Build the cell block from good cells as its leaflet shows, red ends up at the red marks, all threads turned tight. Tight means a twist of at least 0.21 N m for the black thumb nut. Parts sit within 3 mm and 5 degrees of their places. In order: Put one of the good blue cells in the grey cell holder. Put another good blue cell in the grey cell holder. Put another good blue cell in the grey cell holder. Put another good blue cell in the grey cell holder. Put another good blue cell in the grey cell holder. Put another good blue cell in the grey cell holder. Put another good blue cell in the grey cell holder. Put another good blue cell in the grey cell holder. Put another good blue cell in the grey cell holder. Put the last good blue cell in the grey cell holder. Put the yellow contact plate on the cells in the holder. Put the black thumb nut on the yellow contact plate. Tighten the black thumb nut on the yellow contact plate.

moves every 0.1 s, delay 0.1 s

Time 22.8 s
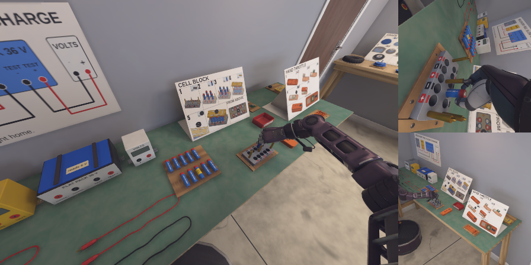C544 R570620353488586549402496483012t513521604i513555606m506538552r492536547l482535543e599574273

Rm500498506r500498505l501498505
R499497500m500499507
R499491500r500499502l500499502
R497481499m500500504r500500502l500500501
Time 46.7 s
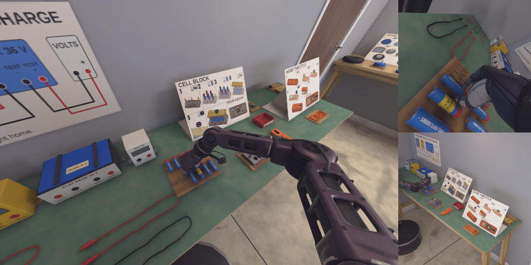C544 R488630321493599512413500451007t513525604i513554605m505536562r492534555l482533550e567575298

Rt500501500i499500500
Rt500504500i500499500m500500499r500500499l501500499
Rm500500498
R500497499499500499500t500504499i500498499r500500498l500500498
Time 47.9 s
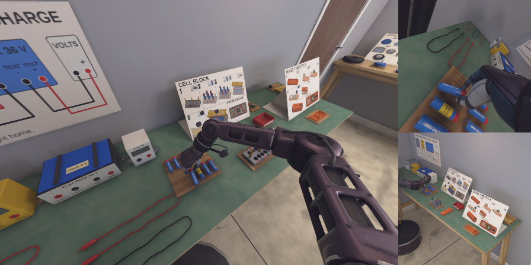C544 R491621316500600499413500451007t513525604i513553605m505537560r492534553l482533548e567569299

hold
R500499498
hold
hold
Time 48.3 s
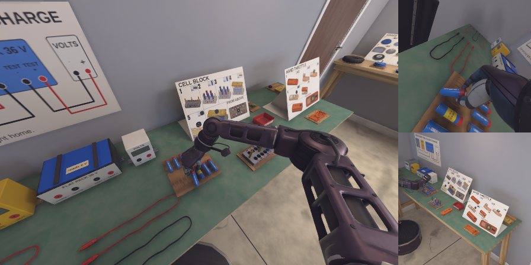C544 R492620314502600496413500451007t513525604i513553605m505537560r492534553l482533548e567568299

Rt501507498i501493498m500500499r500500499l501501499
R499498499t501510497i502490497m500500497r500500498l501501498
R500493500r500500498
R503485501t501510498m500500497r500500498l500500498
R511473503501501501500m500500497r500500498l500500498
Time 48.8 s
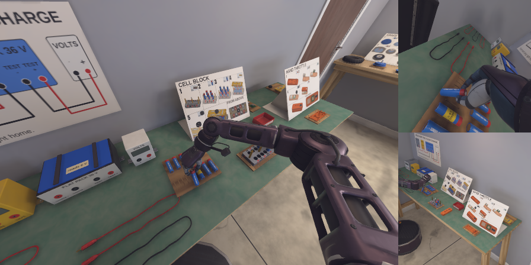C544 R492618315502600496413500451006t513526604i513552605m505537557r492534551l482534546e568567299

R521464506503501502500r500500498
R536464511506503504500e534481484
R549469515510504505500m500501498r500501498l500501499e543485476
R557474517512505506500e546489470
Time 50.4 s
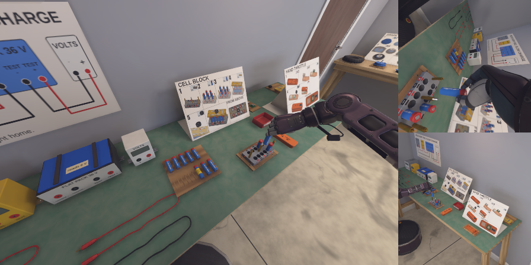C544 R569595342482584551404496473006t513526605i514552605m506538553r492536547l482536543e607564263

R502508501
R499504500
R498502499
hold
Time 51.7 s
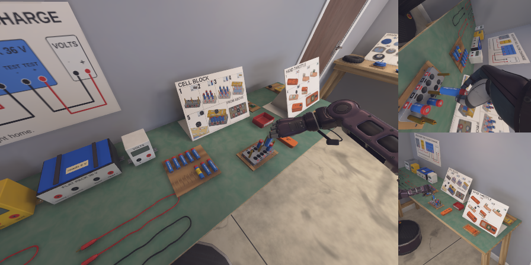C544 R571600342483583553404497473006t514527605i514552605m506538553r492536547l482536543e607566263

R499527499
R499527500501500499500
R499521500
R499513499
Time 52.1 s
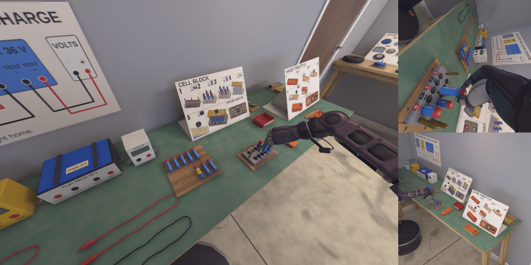C544 R571610342484583554403499474006t514527605i514552605m506538553r492536547l482536543e607570262

R499508499
R499504499e500499500
R499502500e500498501
hold
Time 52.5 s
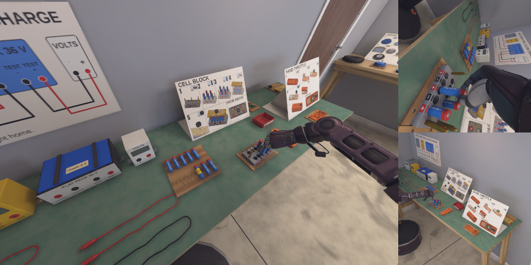C544 R571614342484582554403499474006t514527605i514552605m506538553r492536547l482536543e607571262

R498500499
hold
hold
hold
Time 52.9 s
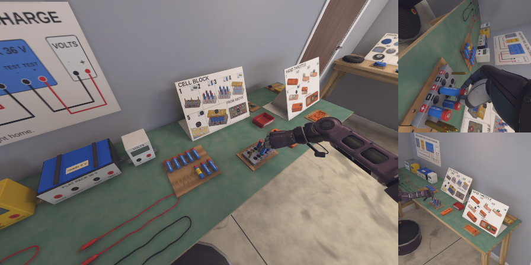C544 R571614342485583554403499474006t514527605i514552605m506538553r492536547l482536543e607570262

R499500499
R499501499
R499502499
R499502500
R499502500
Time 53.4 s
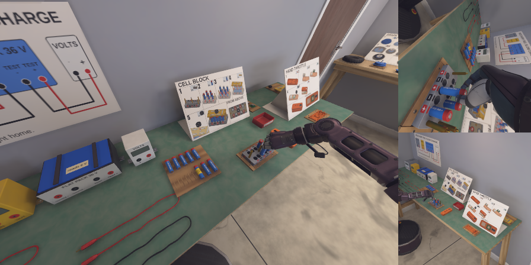C544 R571614342484583554403499474006t514527605i514552605m506538553r492536547l482536543e607571262

R499502499
R499503499
R499504499
R499505500
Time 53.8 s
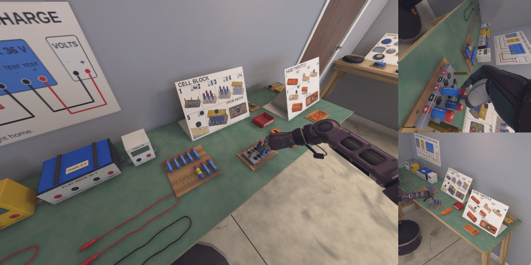C544 R571616342484583554403499474006t514527605i514552605m506538553r492536547l482536543e606572262

R499505500
R499506499
R499506499
R499505499
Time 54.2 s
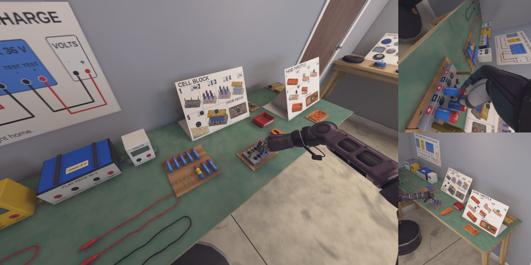C544 R571619342484583554403499474006t514527605i514552605m506538553r492536547l482536543e606573262

hold
hold
hold
Rt500504499i500496499
Rt500499500i500501500
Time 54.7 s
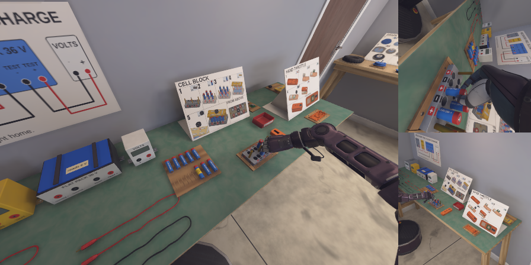C544 R571619342484583554403499474006t514526605i513553605m506538553r492536547l482536543e606573262

Rt500498500i500502500
Rt500498500i500502500
hold
hold
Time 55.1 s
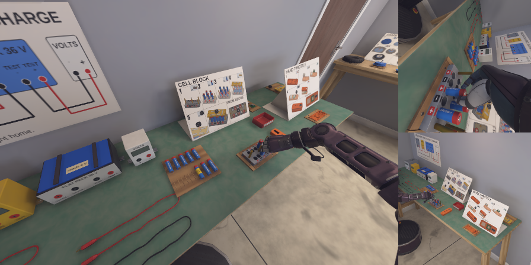C544 R571619342484583554403499474010t514524605i513555605m506538553r492536547l482536543e606573262

R499495500t500498500m500499504r500500503l500499503
R499488500t499499500m500498506r500499503l501498504
R495476499499500500500t499499500m500499506r500498506l500499503
R488464497498499500500i499501500m500500504r500499503l500499504
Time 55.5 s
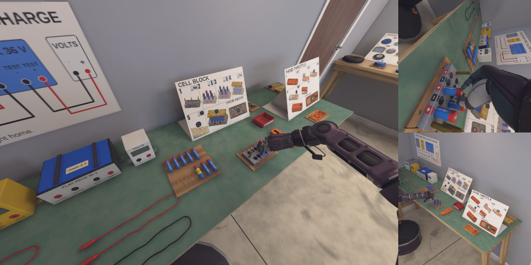C544 R570615342484583554403499474010t513523605i513555605m506536558r492535551l482534546e606571262

R471467494495497498500m500501503r499500503l500499503e499482508
R450481492491494497500m500500502r500500503l501499503e492485519
R435493490488492496500m500500502r500500502
R432498489488492496500
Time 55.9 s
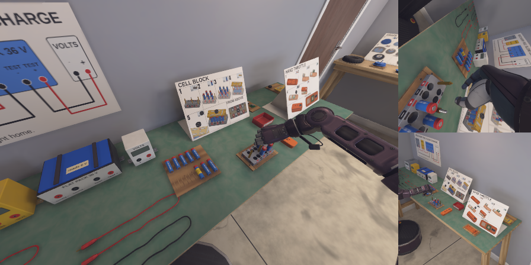C544 R554606340484589544405499468011t513523605i512556605m506536561r492534555l482533550e604566269

R431499488488492495500r500500501
R431499488488492495500e470494538
R431498488488492495500e465492539
R431498488488492495500e460494538
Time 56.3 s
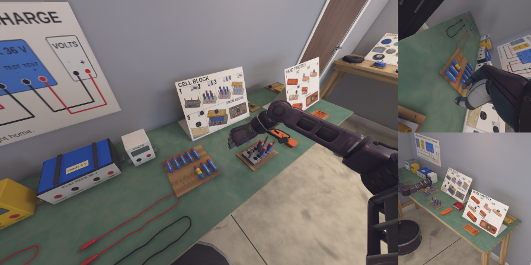C544 R526606334487596527409500458011t513523605i512556605m506536562r492534555l482533550e592563283

R437504489489493495500e458499534
R444514490491494495500e459502529
R460521493494496496500
R477522496497498498500
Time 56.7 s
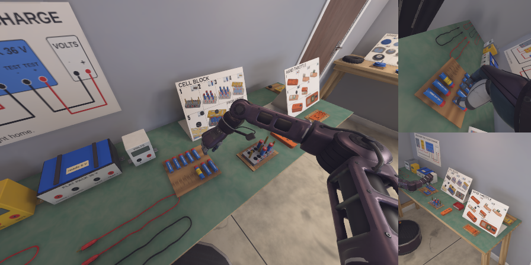C544 R505610330493599513413500450011t513523605i512556605m506536562r492534555l482533550e577564295

R491518498
R497513498
R499507499500500500500
R499504499
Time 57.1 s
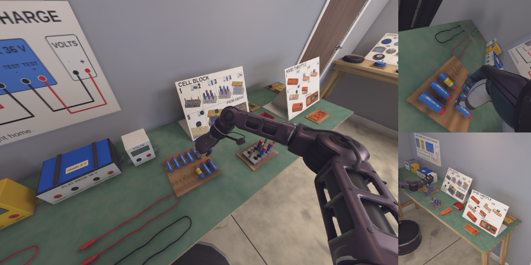C544 R503616330493599512413500450011t513523605i512556605m506536562r492534555l482533550e574567296

R499502499
hold
hold
R499500499
R499504499
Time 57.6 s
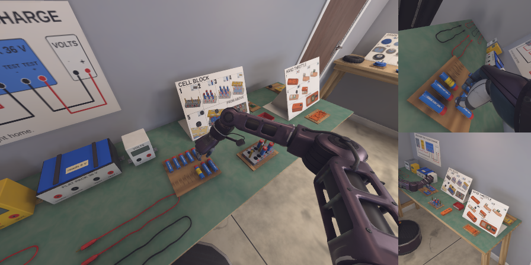C544 R503617330493599512414500450011t513523605i512556605m506536562r492534555l482533550e574567296

R499510499
R499518499
R498524499
R498522499
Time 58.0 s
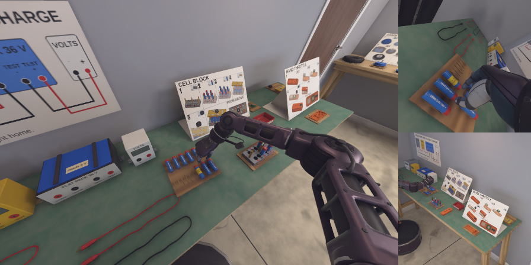C544 R503624329493599512414500450011t513523605i512556605m506536562r492534555l482533550e574571295

R499517499
R499511499
R499507499
R499503499
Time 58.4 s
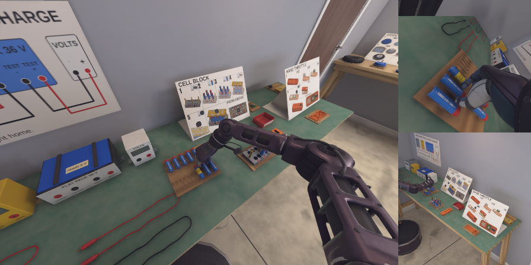C544 R503629329493599512414500450011t513523605i512556605m506536562r492534555l482533550e573575295

R499502500
hold
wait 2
Rt500504500i501495500
hold
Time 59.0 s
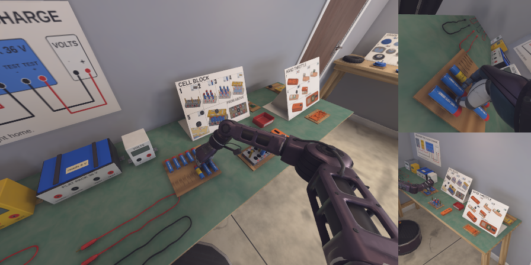C544 R503629330493599512414500450010t513524604i512556605m506536562r492534555l482533550e573575295

Rt500505500i501495500
Rt500502499i500498499
Rt500502499i500497499m500500499r500500499l500500499
R499500499m500500498r500500498
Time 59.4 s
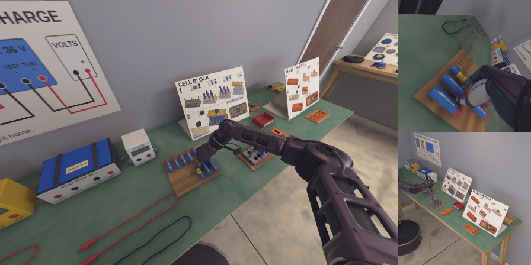C544 R503629330493599512414500450007t513526605i513554605m506536562r492534555l482533550e573575295

R499497498499500499500l500500498
R499493498497500498500e497492503
R500488497495500497500
R501486495494500496500
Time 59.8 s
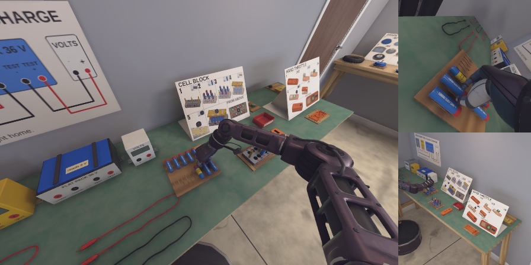C544 R503628329494599509413500450007t513525604i513553605m506536560r492534553l482533548e572573296

R502485493494500496500
R503485491494500497500
R505486489494500497500e503488501
R505488488494500496500e503483501
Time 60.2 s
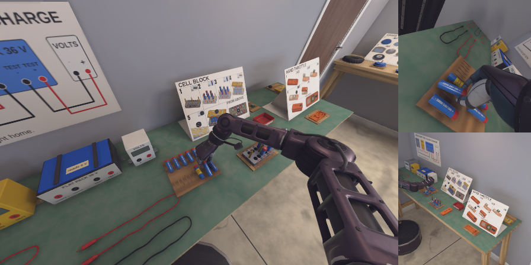C544 R505623326499600501413500450007t513525604i513553605m506536560r492534553l482533548e572569296

R504491490495500497500e502485501
hold
R500499498
hold
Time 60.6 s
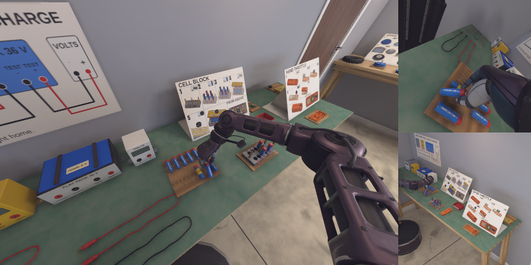C544 R506620323502600496413500450007t513525604i513553605m506536560r492534553l482533548e573565297

hold
Rt500505499i500496499m500500499r500500499
R499498499t501509498i501492498m500500498r500500498l500501499
R501492499t501510497i501491497m500500497r500500498l500500498
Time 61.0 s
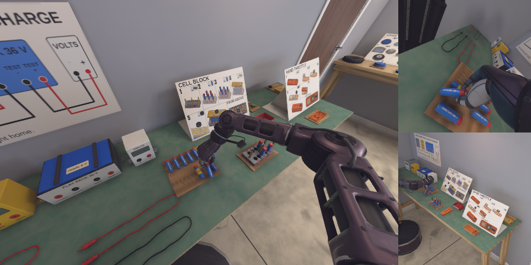C544 R506620323502600496413500450006t513526604i513553605m506536560r492534553l482533548e573566297

R503483500i501490497r500500498l501500498
R509470502501500501500m500500497r500500498l500501498e509474497
R517458503503501502500r500500498l500501498e515467493
R529451505508502504500m500500497r500500498e529469482
